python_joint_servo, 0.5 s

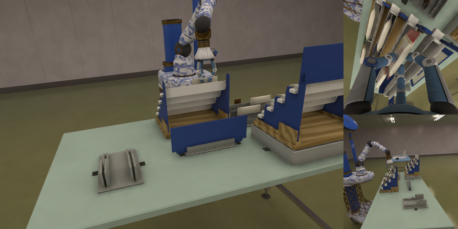R joints -41 33 -61 105 36 57 -33, 517 -46 232, 9 -1 -100, 100 -2 9, 24, tips 0 -19 147, 17 10 148, -18 11 148. Torso joints 522. Base. Camera 1552 -500 492, -90 24 -36, 28 96 -7
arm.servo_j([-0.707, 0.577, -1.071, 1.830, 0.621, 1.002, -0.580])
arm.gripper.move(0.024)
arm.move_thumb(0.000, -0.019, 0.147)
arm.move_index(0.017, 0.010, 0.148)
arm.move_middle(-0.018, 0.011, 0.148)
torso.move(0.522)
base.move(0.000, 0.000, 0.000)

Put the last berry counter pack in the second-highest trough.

arm.servo_j([-0.673, 0.638, -1.041, 1.833, 0.678, 0.986, -0.611])
arm.gripper.move(0.010)
arm.move_thumb(0.000, -0.012, 0.144)
arm.move_index(0.012, 0.004, 0.145)
arm.move_middle(-0.014, 0.007, 0.146)
